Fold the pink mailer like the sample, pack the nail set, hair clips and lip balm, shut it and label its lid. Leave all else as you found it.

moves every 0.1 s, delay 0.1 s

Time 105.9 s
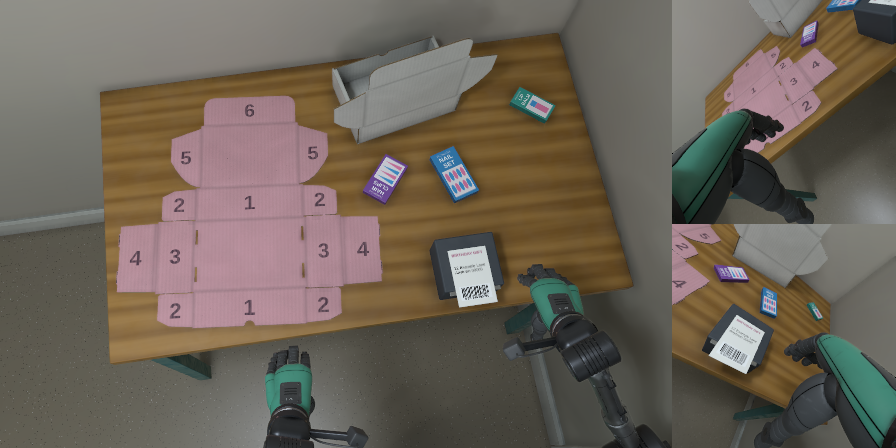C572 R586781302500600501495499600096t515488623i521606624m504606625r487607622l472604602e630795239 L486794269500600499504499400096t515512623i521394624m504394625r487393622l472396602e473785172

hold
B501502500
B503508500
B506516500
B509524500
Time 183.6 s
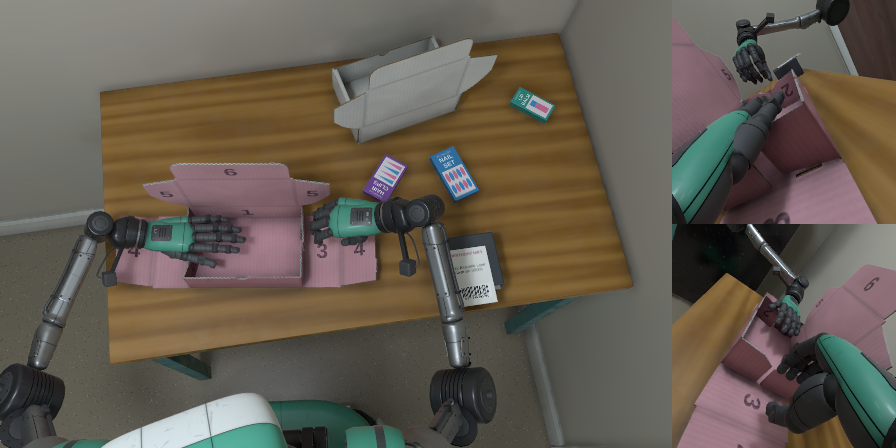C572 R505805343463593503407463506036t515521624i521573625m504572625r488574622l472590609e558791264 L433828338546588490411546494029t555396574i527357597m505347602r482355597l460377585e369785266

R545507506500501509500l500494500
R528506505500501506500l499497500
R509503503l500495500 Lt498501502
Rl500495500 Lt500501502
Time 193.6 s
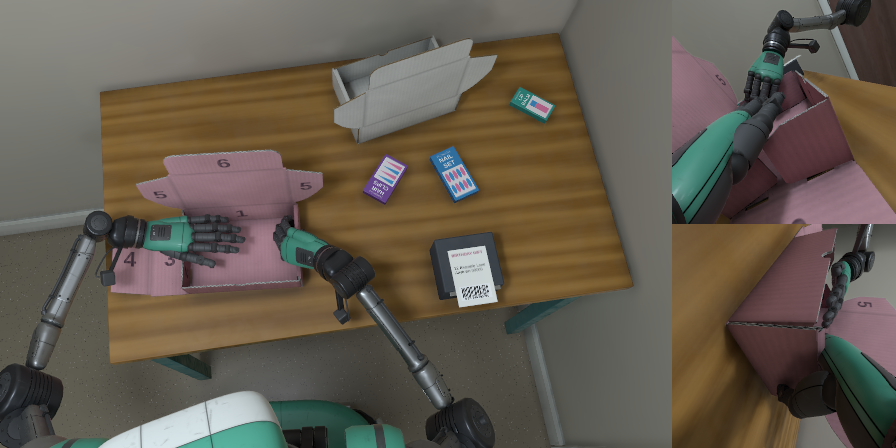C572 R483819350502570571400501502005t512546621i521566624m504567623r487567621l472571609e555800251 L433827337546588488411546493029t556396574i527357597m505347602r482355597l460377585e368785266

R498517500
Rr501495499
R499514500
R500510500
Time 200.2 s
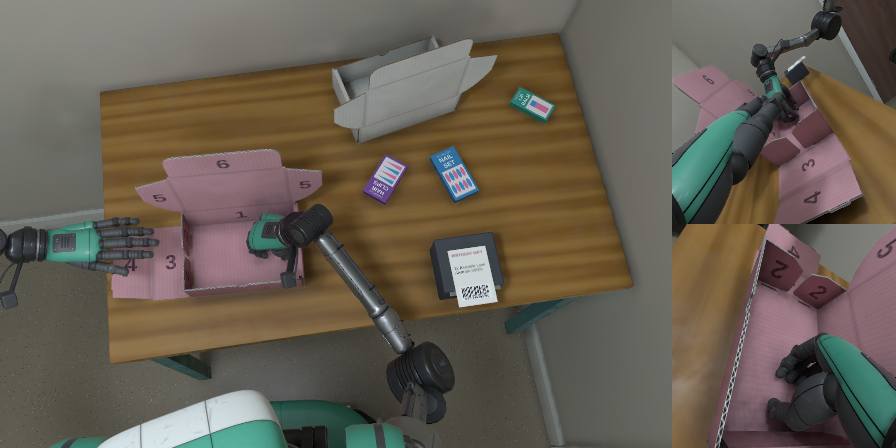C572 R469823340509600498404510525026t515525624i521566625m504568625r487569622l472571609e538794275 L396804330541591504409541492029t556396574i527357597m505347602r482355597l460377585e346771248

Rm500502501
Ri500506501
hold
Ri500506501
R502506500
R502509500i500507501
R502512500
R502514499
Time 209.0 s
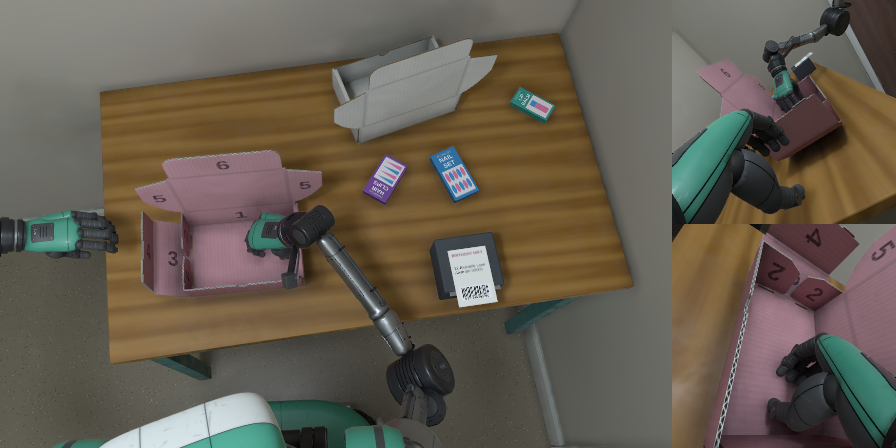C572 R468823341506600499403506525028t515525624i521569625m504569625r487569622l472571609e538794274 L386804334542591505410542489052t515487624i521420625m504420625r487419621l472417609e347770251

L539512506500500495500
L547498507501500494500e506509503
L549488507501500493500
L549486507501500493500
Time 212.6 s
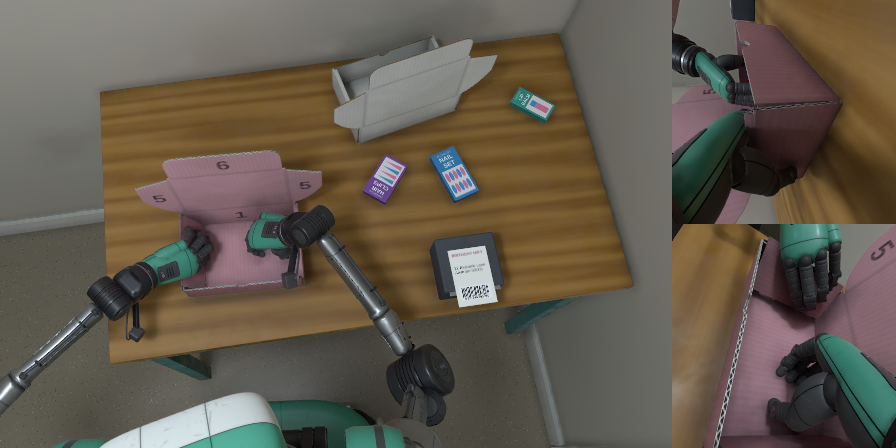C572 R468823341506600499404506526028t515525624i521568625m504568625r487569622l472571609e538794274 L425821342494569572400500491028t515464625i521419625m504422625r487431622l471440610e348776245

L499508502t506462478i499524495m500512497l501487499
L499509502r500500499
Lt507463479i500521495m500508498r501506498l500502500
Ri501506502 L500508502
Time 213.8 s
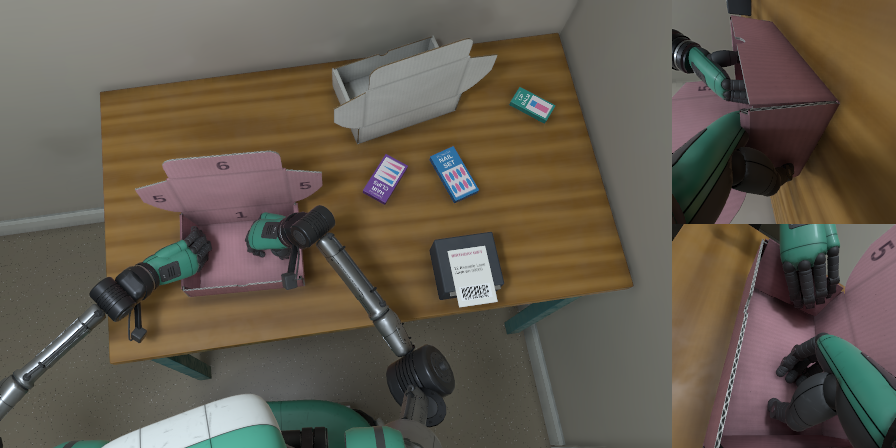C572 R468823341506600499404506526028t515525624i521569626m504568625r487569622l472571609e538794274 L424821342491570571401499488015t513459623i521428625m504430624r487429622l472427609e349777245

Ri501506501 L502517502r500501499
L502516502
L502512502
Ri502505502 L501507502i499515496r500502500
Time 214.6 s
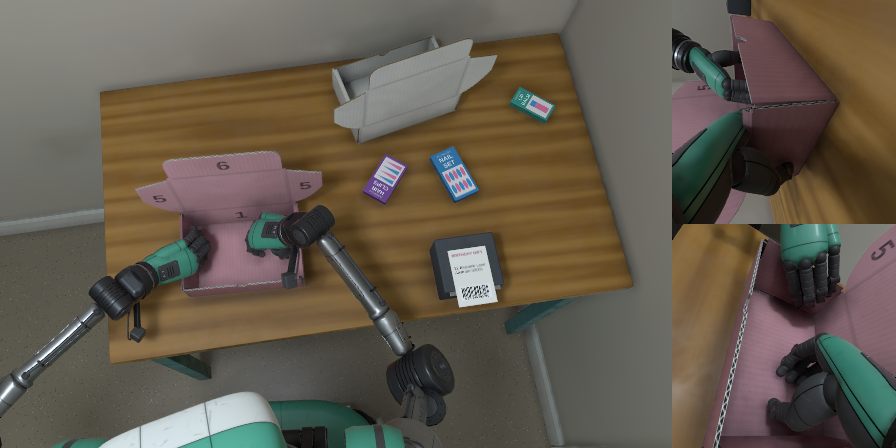C572 R468823341506600499404506526027t515525624i521568625m504568625r487569622l472571609e538794274 L424821342491571570401499489012t514457622i521429625m504431624r487431621l472427609e348776246

Rm500501501 L502501502i499516495
L502504502t504470483i499514496m501504498r500500499l500499500
Rm500501501 L502506501t505467480i499516495m501505498r500501499
R505522497 L501508501i500516496r500503499
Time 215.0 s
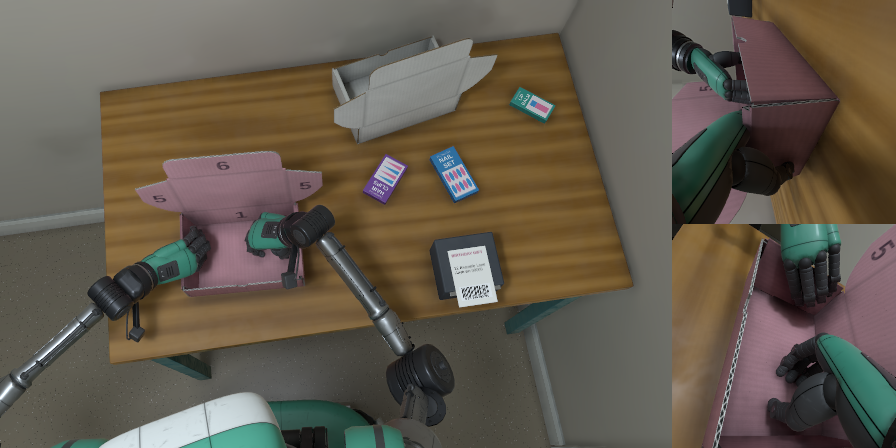C572 R468823341506600499404506526028t515525624i521568625m504568625r487569622l472571609e538794274 L424821342492570571401499489012t514457622i521430624m504431623r487429621l472427609e348776245

Lr501504499l500501500
L501508501t505467480r500503500
Lr500499501
Rm500502501 Lt504467480i499515496r500496501l500499500
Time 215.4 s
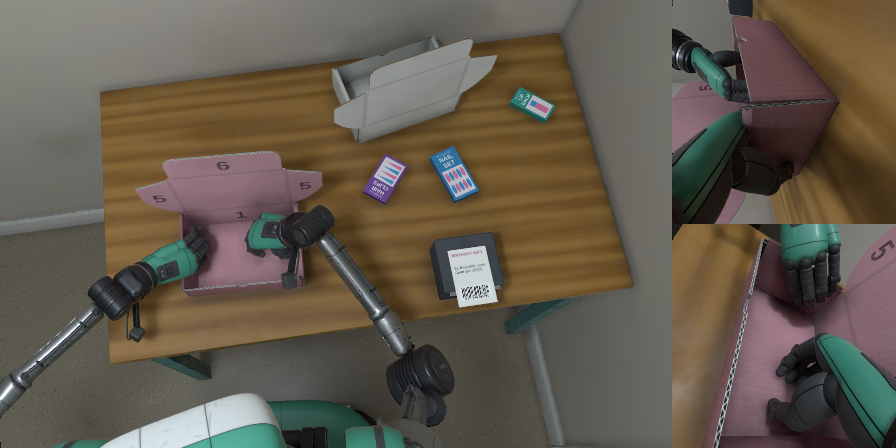C572 R468823341506600499404506526028t515525624i521568625m504568625r487569622l472571609e538794274 L424821342492571570401500489011t514457622i521430624m505431623r488432621l472428609e348776245

L502509501t504469482i499513496m500504499
L502511501t502476488i499509498m500502500
Ri500506503 L501514502t501482492i500505499m500500501r500501500
L501516502t504485493i500503499m500499500
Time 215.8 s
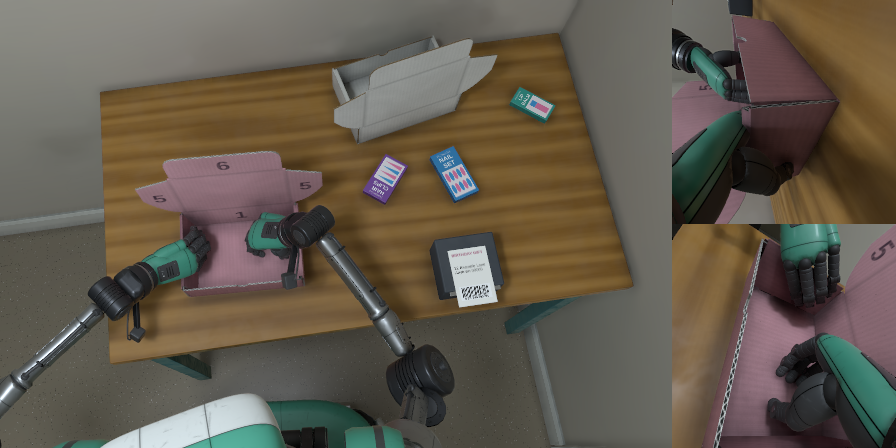C572 R468823341506600499404506526028t515525624i521568625m504568625r487569622l472571609e538794274 L424821342492571570401500489012t513458623i521430624m504431624r488429622l472427609e349776245

L501518502t504487495i500502500m500498501
L500519502t504488495i500501500r500499500
Ri502507501m500499499 L500520502t503489496i500499500m500498500
Lt503490497
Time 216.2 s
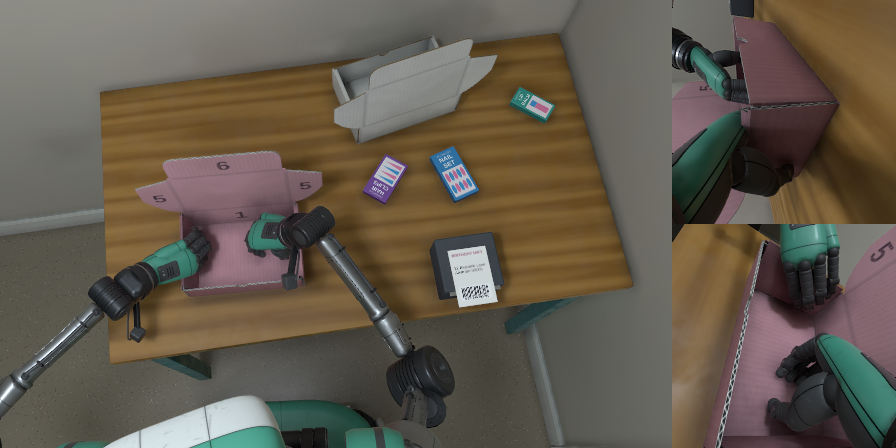C572 R468822341506600499404506526028t515525624i520568626m504570626r487569622l472571609e538794274 L424822342493571570401501489015t513460623i521430625m504429625r488429621l472427609e349776246

L499520502
L499520502t504490497m500499500r500501500
Ri502506501 Lt504490497
hold
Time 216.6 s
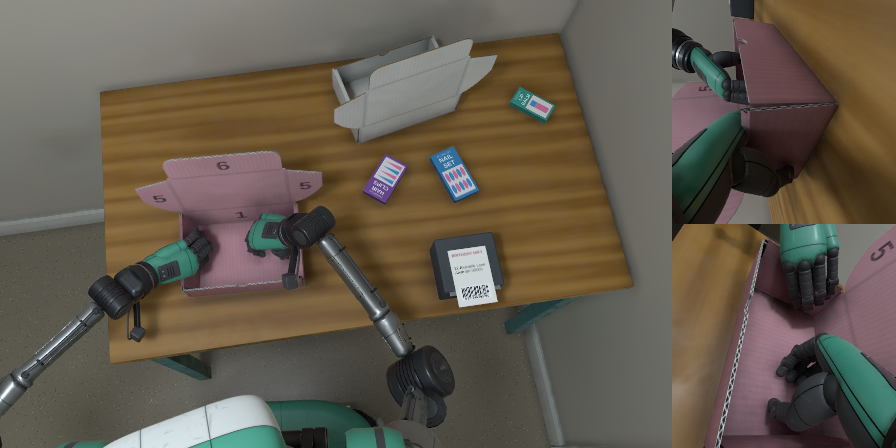C572 R468823341506600499404506526028t515525624i521569626m504569625r487569622l472571609e538794274 L424822342493572569401501490018t512461624i521428624m504428624r488429621l472427609e349776246

Lt504490497i500500501
Lr500499500
hold
hold
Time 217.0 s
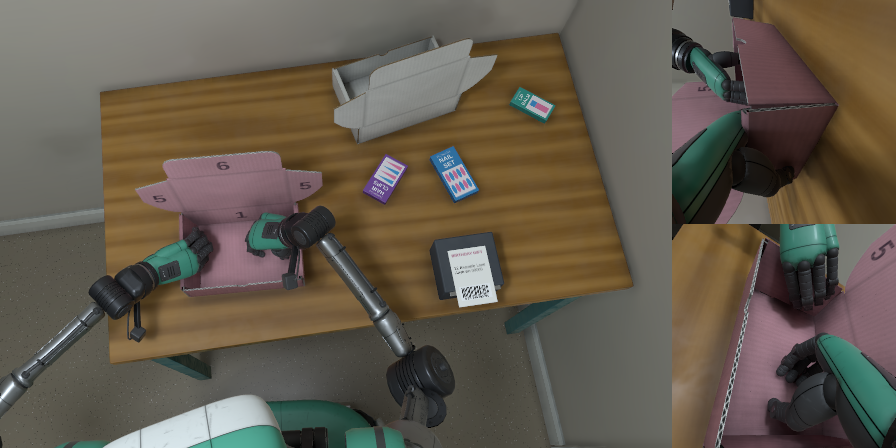C572 R468823341506600499404506526028t515525624i521569625m504569625r487569622l472571609e538794274 L425822342493572569401501490019t512462624i521428625m504428624r488429622l472427609e349776246

Ri502505502 Lt504490497
L498517502t505484494i500504499m500501500r500501500
L498514502t507471486i500511497m500505499r500503499l500501500
Rm500500501 L498510502t508462478i500517495m500508498r500504499
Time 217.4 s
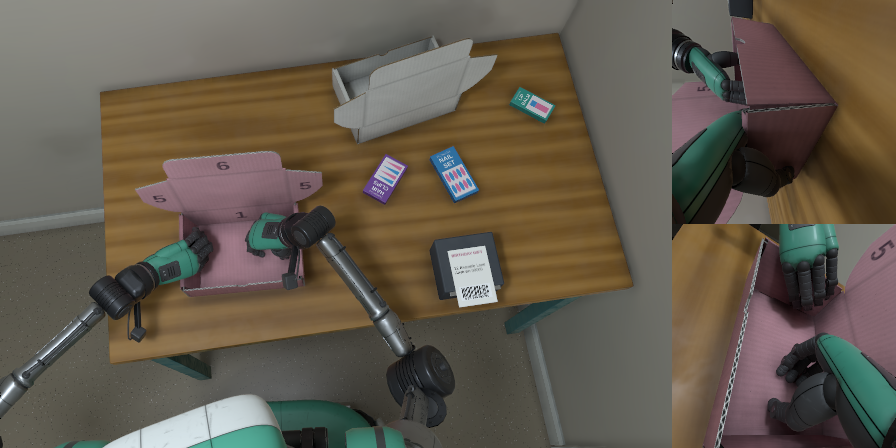C572 R468823341506600499404506526028t515525624i521569625m504568625r487569622l472571609e538794274 L424822342493572569401500489016t512461623i521430625m504429624r488430621l472427609e349776246

Ri501504503 L499506502r500501500
Rm500500501 L500503502t508462478i499512496m500506498r500504499l501503500
L502499501
Ri501506502 L502498501t506464479i499510497m500503500r500504499
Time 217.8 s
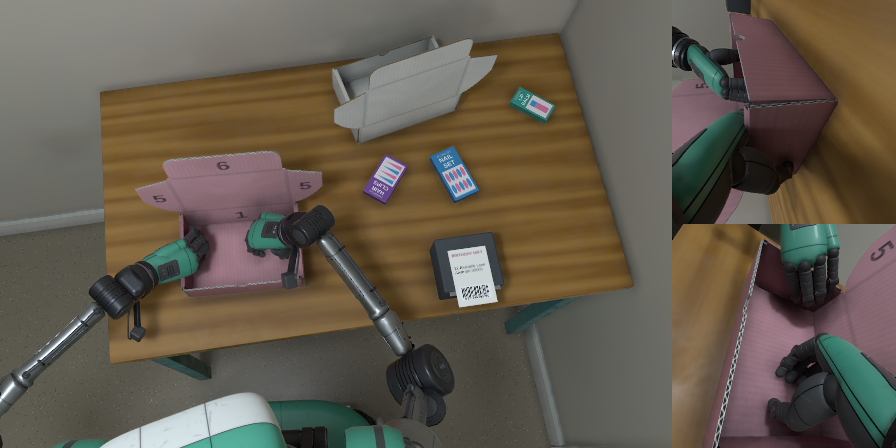C572 R467823341506600499403506526027t515525624i521567626m504568626r487569622l472571609e538794275 L423822342490572569401498488004t515456622i521437623m504436622r488434620l473429609e349777246

R506522497 L503500501l500502500
Rm500501500 L503503501i500512496m500504499r500502500l500502500
Ri501508501 L503506501t504465478
Rm500501500 L503508501
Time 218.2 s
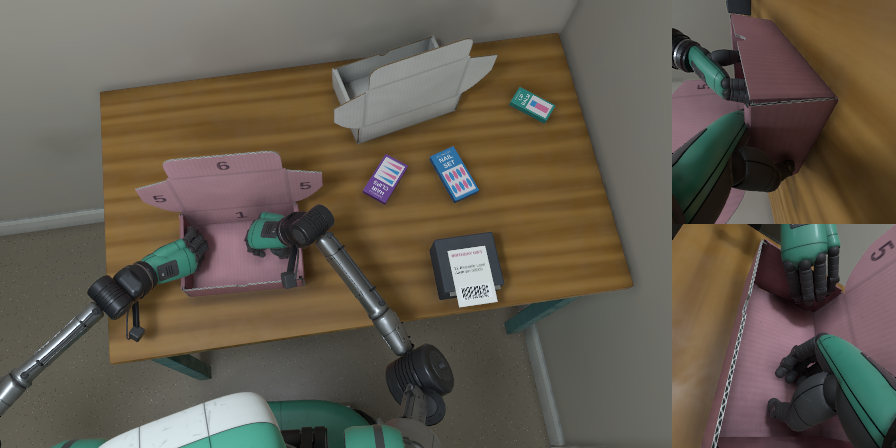C572 R468823341506600499404506526027t515525624i521567626m504568626r487569622l472571609e538794275 L423822342491571570401499489004t516456623i521437623m504436623r488435620l473431609e348776246

Li499511496r500500501l500499500
Ri501507502 Lr500499501
Lt503465478r500498501
Lr500497500
L503508501t502468481i500508497m500502499r500498500
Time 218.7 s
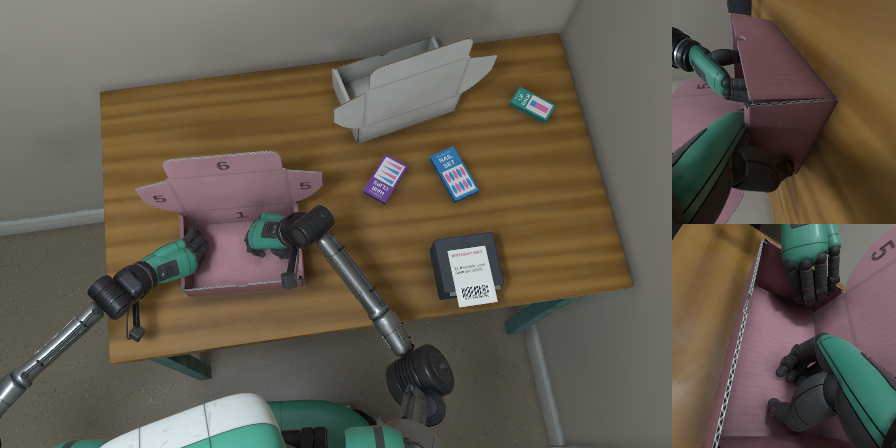C572 R468823341506600499404506526028t515525624i521568625m504568625r487569622l472571609e538794275 L423822342491571569401499488004t515456623i521437623m504436623r488434621l473431609e349776246

Ri501508502 L503511501t501475487i500504499m500500501r500500499
L503514501t500480491i500501500m500498501r500502500
L502516501t503483492i500499500m500497501
L502518501t503485494i500498501
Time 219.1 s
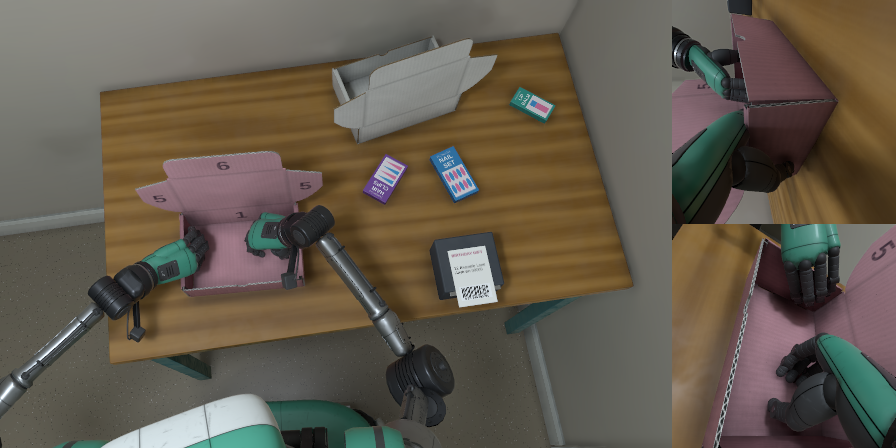C572 R468823341506600499404506526028t515525624i521568625m504569625r487569622l472571609e538794275 L424822342492571569401500488006t514457623i521437623m504435623r488434621l473431609e349776246

L502518501t503487495i500497501m500497501r500499500
L501519501t503487495r500498500
L501520502t503488495i500498500
Ri501507503 Lt503488496i500498500
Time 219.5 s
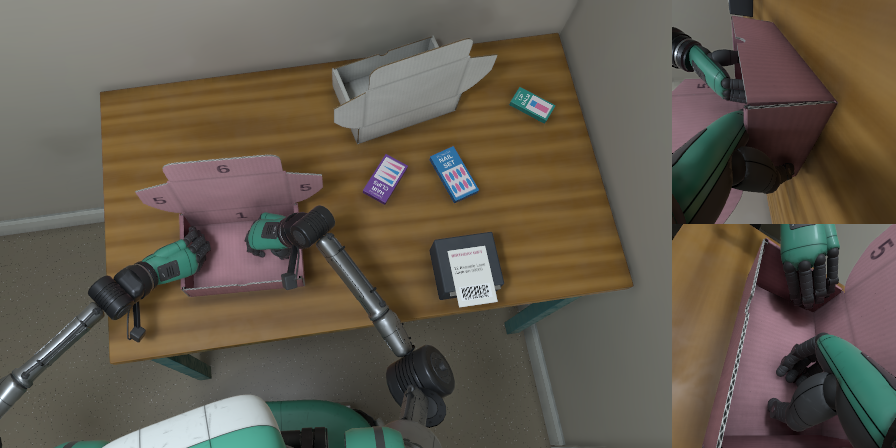C572 R468823341506600499404506526028t515525624i521569625m504569625r487569622l472571609e538794274 L424822342493572569401500489011t513459624i521434624m504432624r488433621l473431609e349776246

L500502503500500500500r500501500
Lr500501500
Lt504487496i500501500m500501500
L502503502t502488496
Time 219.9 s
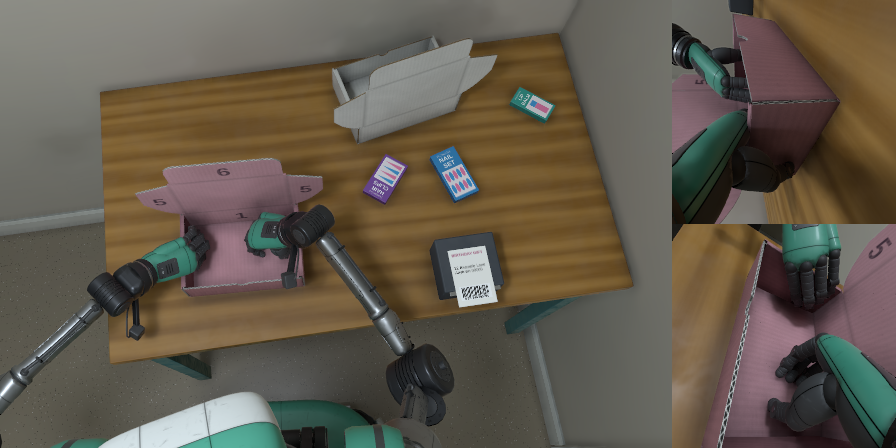C572 R467823341506600499403506525027t515525624i521567626m504569625r487569622l472571609e538794275 L423822342492573568401500488010t514457624i521433624m504432624r488433621l473431609e349776247

Ri501509502 Lr500501500
R506522497
Ri501509501 Lt501489496
hold
Ri501509501 L502503502t501493497
L502501502t500504500i500499501r500499500
L502500502t500514501m500500501r500498500
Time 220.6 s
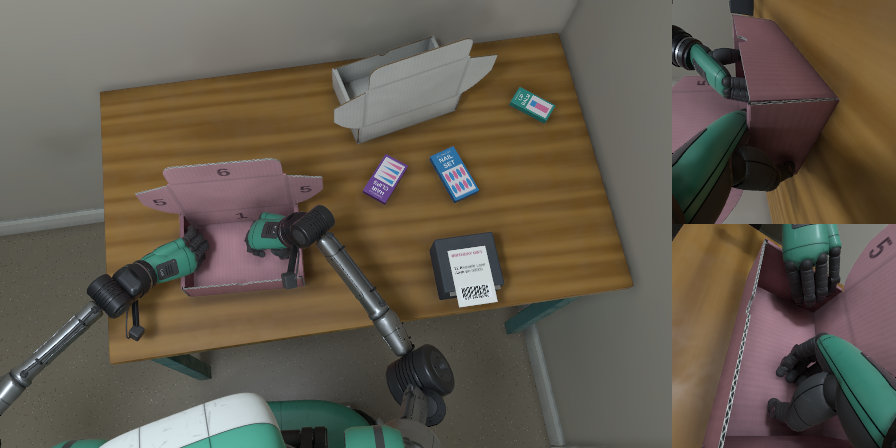C572 R468823341506600499404506525028t515525624i521568625m504569625r487569622l472571609e538794274 L423822342492572569401500489009t515457624i521434624m504433624r488434621l473431609e348776246

Rm500499500 L501499502t499516501
L499498502t499514500
L499497501499500500500t500506500
L500484498494499498500
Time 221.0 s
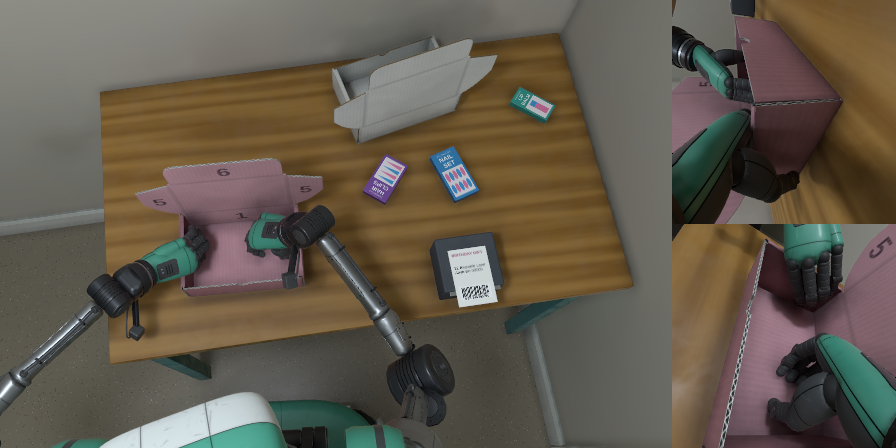C572 R468823341506600499403506525028t515525624i521569625m504569625r487569622l472571609e538794274 L424821342493572569401501489025t515472625i521433625m504432625r488432621l473431609e348776246

L500466494488497496500
L500459492486495494500
Rm500500501 L501462493486493493500
Ri501508503 L502469496488490492500
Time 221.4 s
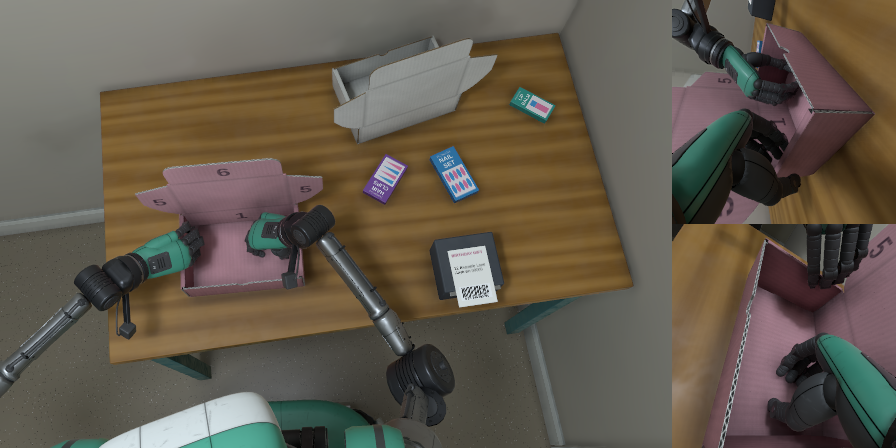C572 R468823341506600499403506525028t515525624i521569625m504568625r487569622l472571609e538794274 L423809339494581559401504485027t515474625i521433625m504433625r488432621l473431609e346771248

L503474499490488492500
L502478501491487492500
L502479501491486491500
L502479501492486491500
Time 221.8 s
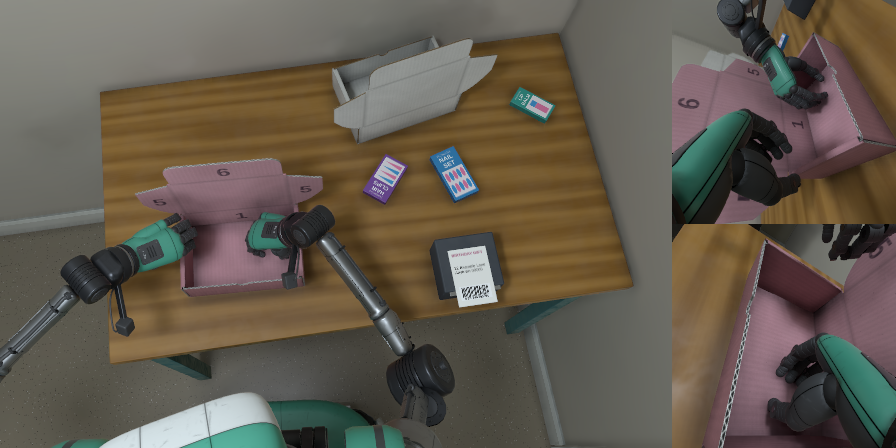C572 R468823341506600499403506525028t515525624i521568626m504568626r487569622l472571609e538794274 L424797337496589545406512467026t515474625i521433625m504433625r488432621l473431609e346768250

L502480500492486492500
L501479500492486492500
L501479501491486492500
L502479501491486492500
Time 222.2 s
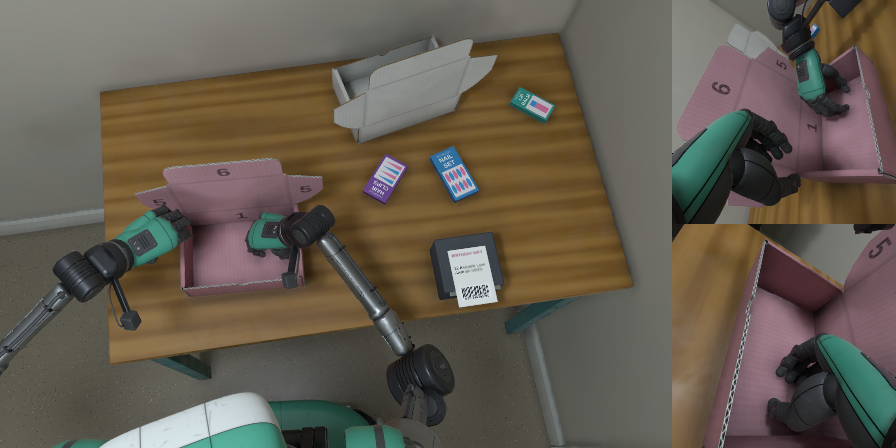C572 R468823341506600499403506525028t515525624i521568626m504568626r487569622l472571609e538794274 L425787335499594533417518447026t515474625i521433625m504433625r488432621l473431609e346768252

L502479501492486492500
L501479500492486492500
Ri501508501 L502480500492486492500
Rm499501499 L504477503494485493500
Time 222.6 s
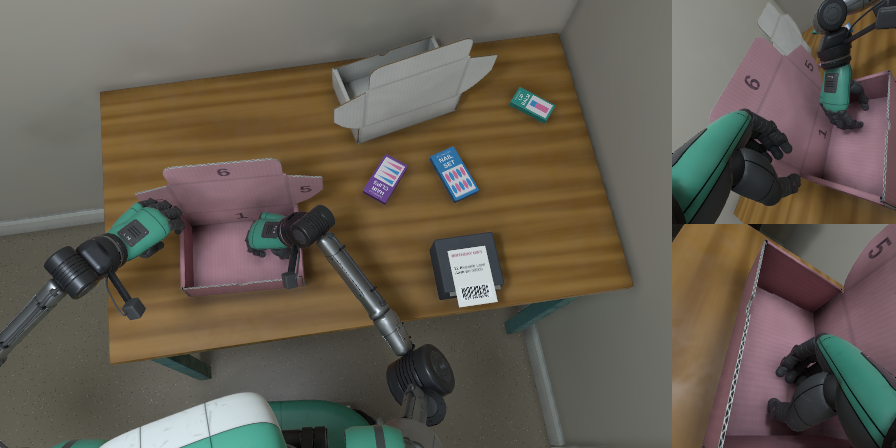C572 R468823341506600499403506525028t515525624i521568626m504568626r487569622l472571609e538794274 L426777334505598520435519427026t515474625i521433625m504433625r488432621l473431609e348766257

L507474507497484494500
L510471511500484496500
L512470514501483498500
L514468515502482499500
